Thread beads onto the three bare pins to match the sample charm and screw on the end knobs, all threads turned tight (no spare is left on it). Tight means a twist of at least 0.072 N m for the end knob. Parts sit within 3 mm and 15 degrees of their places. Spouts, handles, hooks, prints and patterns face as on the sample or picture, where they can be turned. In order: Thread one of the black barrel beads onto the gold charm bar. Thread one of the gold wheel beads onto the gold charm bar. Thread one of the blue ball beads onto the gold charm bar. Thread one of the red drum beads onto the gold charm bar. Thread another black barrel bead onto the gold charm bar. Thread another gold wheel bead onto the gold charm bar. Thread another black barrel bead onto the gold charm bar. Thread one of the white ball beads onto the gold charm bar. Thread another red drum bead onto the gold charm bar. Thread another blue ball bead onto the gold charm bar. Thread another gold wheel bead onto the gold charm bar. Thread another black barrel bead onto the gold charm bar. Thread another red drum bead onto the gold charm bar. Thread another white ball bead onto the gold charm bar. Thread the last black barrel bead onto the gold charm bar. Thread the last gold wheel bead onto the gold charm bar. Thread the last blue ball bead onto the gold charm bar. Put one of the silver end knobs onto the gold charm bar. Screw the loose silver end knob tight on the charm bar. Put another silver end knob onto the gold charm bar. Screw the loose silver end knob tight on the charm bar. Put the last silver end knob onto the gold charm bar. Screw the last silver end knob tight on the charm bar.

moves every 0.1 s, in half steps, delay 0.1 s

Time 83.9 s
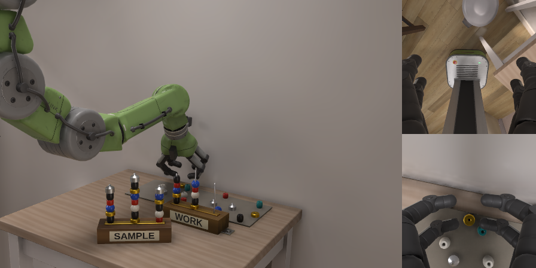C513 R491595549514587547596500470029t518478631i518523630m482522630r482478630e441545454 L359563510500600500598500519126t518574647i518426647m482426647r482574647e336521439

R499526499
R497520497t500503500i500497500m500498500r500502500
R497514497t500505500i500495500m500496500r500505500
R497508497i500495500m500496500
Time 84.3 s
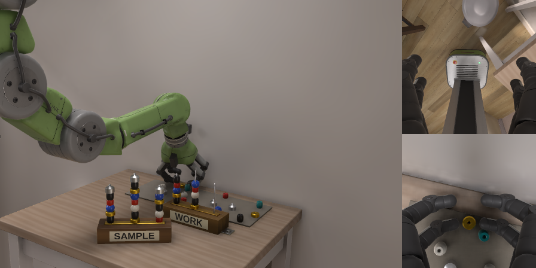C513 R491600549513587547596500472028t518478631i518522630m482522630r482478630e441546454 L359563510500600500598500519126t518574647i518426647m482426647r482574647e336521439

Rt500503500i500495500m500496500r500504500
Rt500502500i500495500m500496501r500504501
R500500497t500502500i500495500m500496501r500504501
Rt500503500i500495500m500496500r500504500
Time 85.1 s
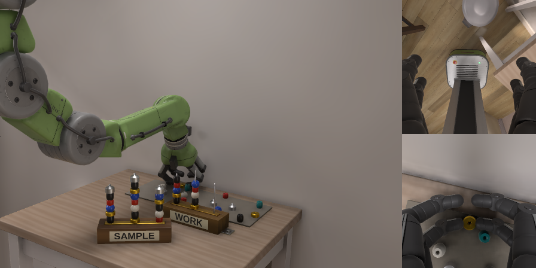C513 R491601549513587547596500472007t518487631i518510631m482516630r482484630e441547454 L359563510500600500598500519126t518574647i518426647m482426647r482574647e336521439

Rt500504500i500495500
Rt500504500
Rt500504500
Rt500504500
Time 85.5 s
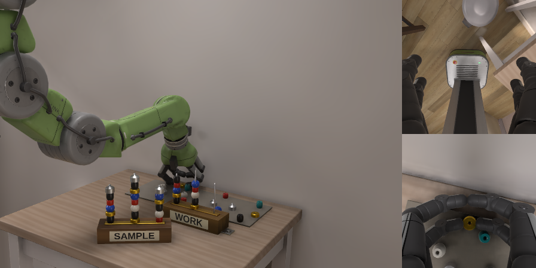C513 R491601549513587547596500472000t518492631i518505631m482516630r482484630e441547454 L359563510500600500598500519126t518574647i518426647m482426647r482574647e336521439

Rt500500499i500498499m500499500r500501500
R500484494500504500500t500500498i500496497m500497499r500503499
R501458487500512500500
R508438466501530499500t500502499i500495498m500496499r500504499
R515432436500554500500t500502499
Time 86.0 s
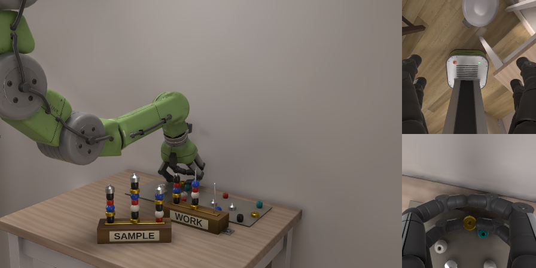C513 R492597548515587546595500468000t518492630i518505630m482516630r482485630e441547453 L359563510500600500598500519126t518574647i518426647m482426647r482574647e336521439

R517436419500570500500m500497499
R519442415500576500500
R520448413500576500500
R519452415497576500500
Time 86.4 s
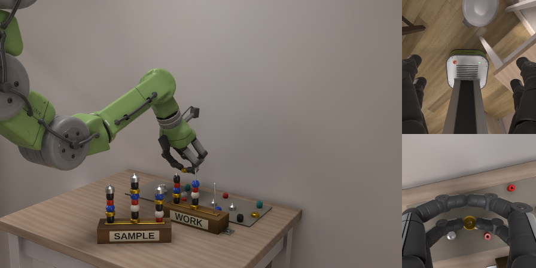C513 R496584532535587535570501428000t518492631i518504631m482516630r482485631e435547446 L359563510500600500598500519126t518574647i518426647m482426647r482574647e336521439

R517456413497576500500
R514458411497576500500
R513460409497578500500i500497498
R512462411499578499500
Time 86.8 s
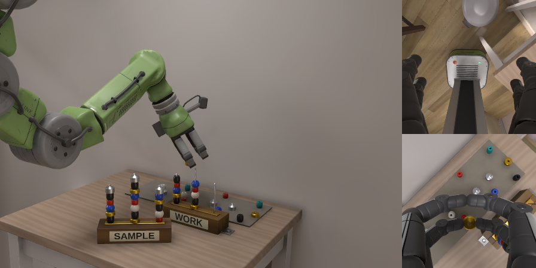C513 R500574512547587511520501402000t518492631i518504631m482516630r482485631e433545443 L359563510500600500598500519126t518574647i518426647m482426647r482574647e336521439

R510468415497572500500
R509474422497566500500t500501499
R506482436497556500500i500498498
R504492453499542501500
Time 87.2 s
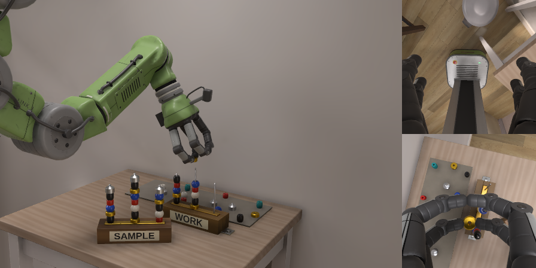C513 R503567493546587485467501406000t518491631i518504631m482516630r482485631e434541443 L359563510500600500598500519126t518574647i518426647m482426647r482574647e336521439

R502500472499524501500
R500500486499510499500
hold
hold
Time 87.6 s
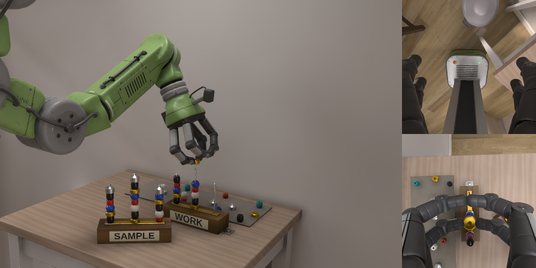C513 R503567487542587475448500414000t518491630i518504630m482516630r482485631e435539443 L359563510500600500598500519126t518574647i518426647m482426647r482574647e336521439

R499500499
R500506500
R500512500
R500512497
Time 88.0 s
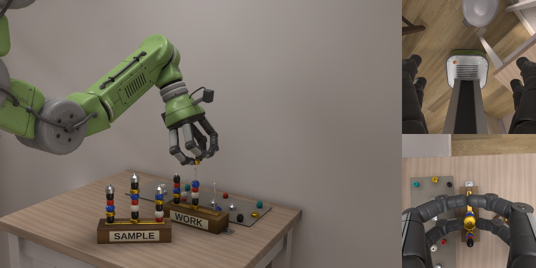C513 R503568487542587475448500415000t518491630i518504630m482516630r482485631e435539443 L359563510500600500598500519126t518574647i518426647m482426647r482574647e336521439

R500510497500500500500
R499510499
R497512497
R497520497
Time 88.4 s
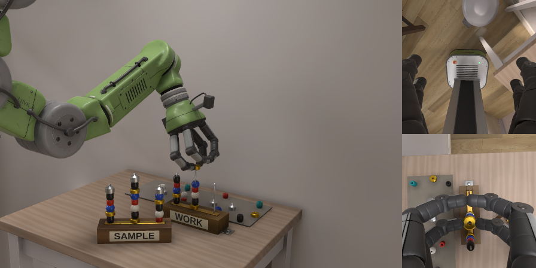C513 R504571487542587474448500415000t518491630i518504630m482516630r482485631e435541443 L359563510500600500598500519126t518574647i518426647m482426647r482574647e336521439

R499528499t500501499
R499524499t500498499i500503499m500499499r500501499
R500516497t500491501i500511501m500503500r500497500
R497508497t500488501i500517501m500505500r500494500
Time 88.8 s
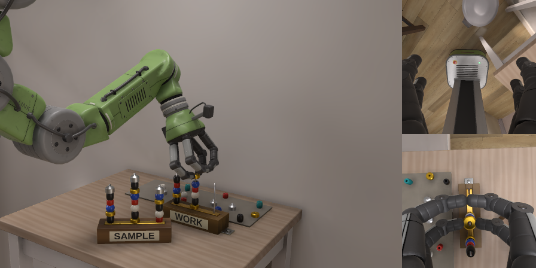C513 R504576487542587474448500415000t518491630i518505630m482516631r482485631e435543442 L359563510500600500598500519126t518574647i518426647m482426647r482574647e336521439

R497500497t500490501m500505500r500494500
Ri500509500m500503500r500496500
hold
R499494499i500501500
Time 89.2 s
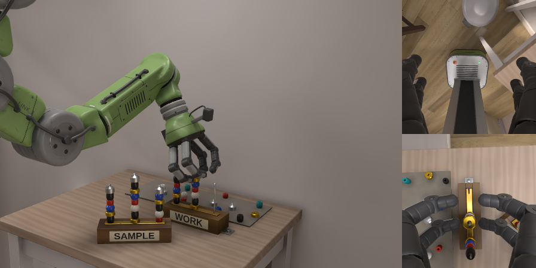C513 R503577487542587475448500415025t518479631i518520631m482521631r482479631e435544442 L359563510500600500598500519126t518574647i518426647m482426647r482574647e336521439

R494478503
R485462513501500501500
R460476542
R436502569500500503500
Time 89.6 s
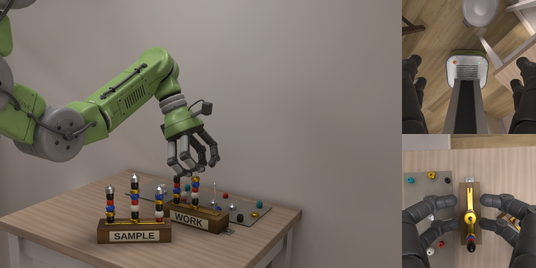C513 R502573488541588475448500415027t518478631i518522631m482521631r482479631e435542443 L359563510500600500598500519126t518574647i518426647m482426647r482574647e336521439

R428518580501500504500
R426526582
R428530580503500503500
R427532577504500504500
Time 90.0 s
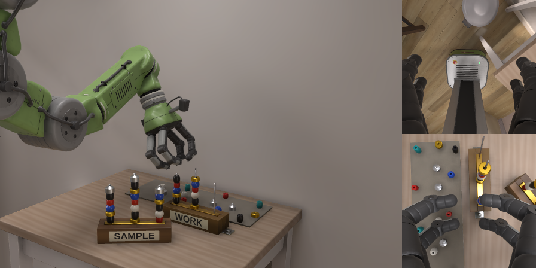C513 R487576505540588475448499415027t518478631i518522631m482521631r482479631e434540451 L359563510500600500598500519126t518574647i518426647m482426647r482574647e336521439

R429536576504500504500
R432540573504498504500
R437544567504498504500
R447548557
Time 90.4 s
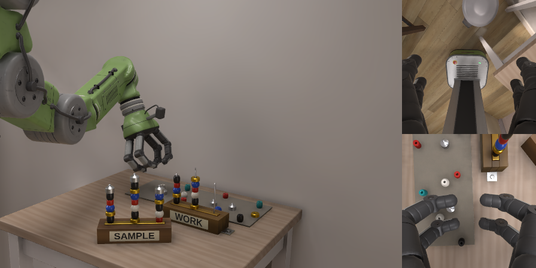C513 R472584522538590476448499414027t518478631i518522631m482521631r482479631e431540463 L359563510500600500598500519126t518574647i518426647m482426647r482574647e336521439

R462544539503500503500
R478536520
R490520507
hold
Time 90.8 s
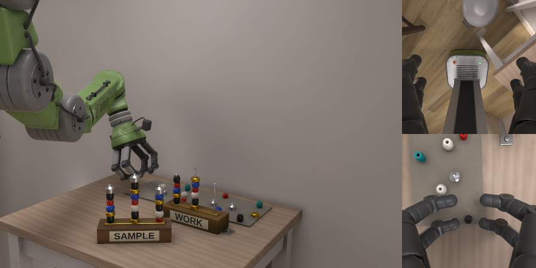C513 R463594532536590477448499414027t518478631i518522631m482521631r482479631e429542470 L359563510500600500598500519126t518574647i518426647m482426647r482574647e336521439

hold
hold
R501508499
R503518497
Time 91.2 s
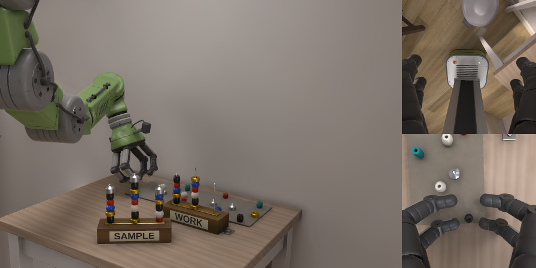C513 R463595532536591478448499414027t518478631i518522631m482521631r482479631e429542470 L359563510500600500598500519126t518574647i518426647m482426647r482574647e336521439

R501522499
R500520497t500504500i500497500m500497500r500503500
R499514496t500506500i500495500m500495500r500505500
R500508497i500495500r500505500
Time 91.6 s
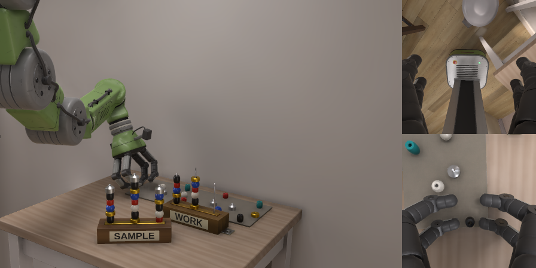C513 R463600532536590477448499414026t518479631i518521631m482521631r482479631e430543470 L359563510500600500598500519126t518574647i518426647m482426647r482574647e336521439

R499502499t500504500i500495500m500495500r500505500
Ri500495500m500495500r500505500
Rt500502500i500495500m500495500r500505500
Rt500503500i500495500m500495500r500505500
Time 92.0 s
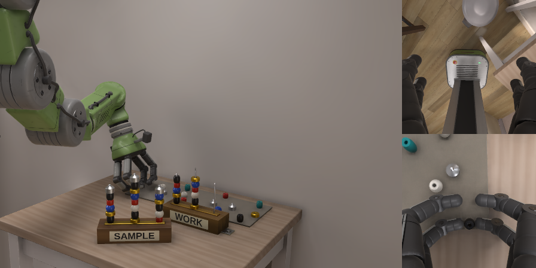C513 R463601532536591478448499414014t518485631i518515631m482515631r482485631e430544470 L359563510500600500598500519126t518574647i518426647m482426647r482574647e336521439

Rt500504500i500495500m500500499r500500499
Rt500504499i500495499m500500499
Rt500504499i500495499r500500499
Rt500504500i500495500
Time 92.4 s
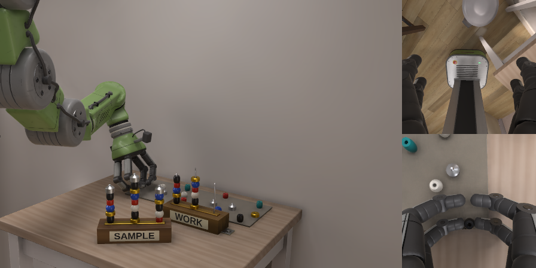C513 R463601532536591478448499414004t518489631i518509631m482514631r482486631e430544470 L359563510500600500598500519126t518574647i518426647m482426647r482574647e336521439

R501490496t500504500
R507468487t500504500
R521448473t500500499i500498499m500498499r500502499
R540440450t500500498i500496497m500496498r500504498
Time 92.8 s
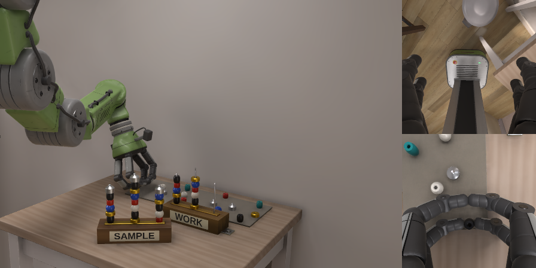C513 R464598531536591478448500414000t518493631i518506631m482514631r482485631e430543469 L359563510500600500598500519126t518574647i518426647m482426647r482574647e336521439

R556438431500500500500
R564440423t500502499i500496498
R565442421
R565444421
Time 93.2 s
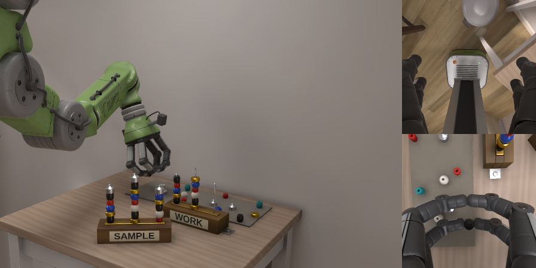C513 R476585518536591479449500414000t518492630i518505630m482513630r482486630e432543458 L359563510500600500598500519126t518574647i518426647m482426647r482574647e336521439

R565446421t500502499
R567448420
R565450421
R561456426
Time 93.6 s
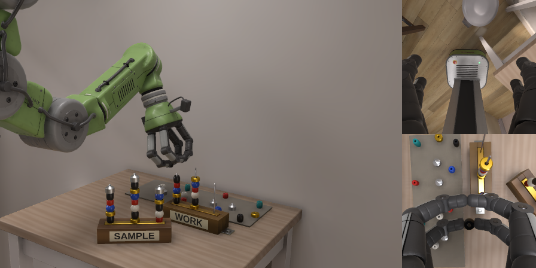C513 R490574502536591479449500414000t518492631i518505630m482513630r482486630e435540449 L359563510500600500598500519126t518574647i518426647m482426647r482574647e336521439

R554468436
R542482451
R526492467
R510498484
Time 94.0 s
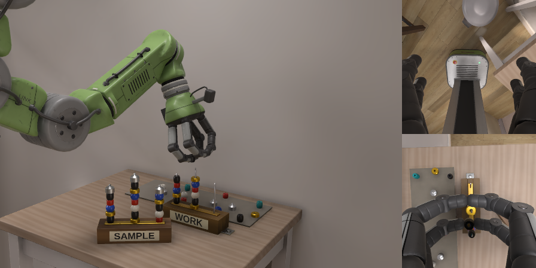C513 R502567488536591478448500414000t518492631i518505630m482513630r482486630e437538444 L359563510500600500598500519126t518574647i518426647m482426647r482574647e336521439

Ri500497498
hold
Rt500501499
R499500499
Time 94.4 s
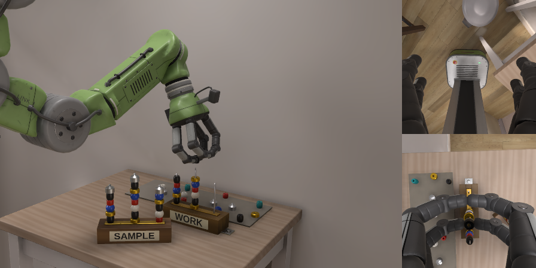C513 R504567486536591478448500414000t518492631i518505630m482513630r482486630e437538443 L359563510500600500598500519126t518574647i518426647m482426647r482574647e336521439

R499506499i500498499
R499510499
R499512499
R497512497
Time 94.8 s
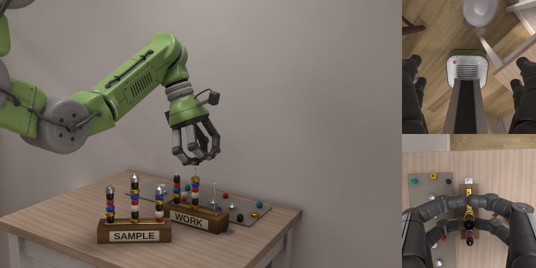C513 R504568486536591478448500414000t518492630i518505630m482513630r482486630e437539443 L359563510500600500598500519126t518574647i518426647m482426647r482574647e336521439

R497510497
R497512497
R499516499
R499516499t500501499i500499499m500497499r500503499
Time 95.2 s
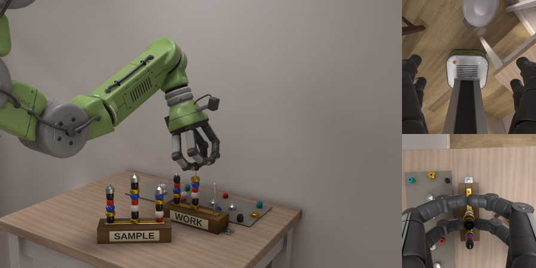C513 R504571486536591478448500414000t518492630i518505630m482513630r482486630e437541443 L359563510500600500598500519126t518574647i518426647m482426647r482574647e336521439

R499512499t500496500i500504500m500500499r500500499
R499506499t500491500i500512500m500504500r500496500
Rt500489501i500515500m500506500r500495500
Rt500492500m500506500r500495500
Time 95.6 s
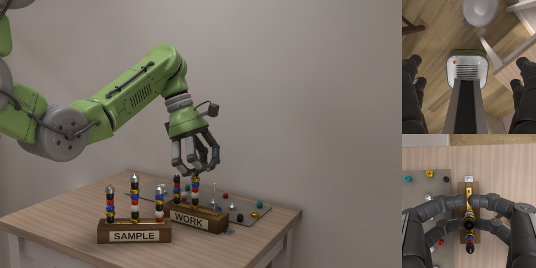C513 R504574486536591478448500414005t518488630i518508630m482514630r482485630e436542442 L359563510500600500598500519126t518574647i518426647m482426647r482574647e336521439

Rt500497500i500506500
Rm500501501
R499490499500502500500
R496472501501508501500
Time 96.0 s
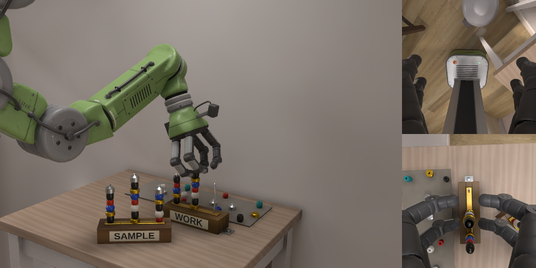C513 R504574486536591478448500414023t518481631i518520630m482520630r482480630e436542442 L359563510500600500598500519126t518574647i518426647m482426647r482574647e336521439

R492464511504520504500
R486476528507540507500
R482494541510556510500
R479508544511564511500
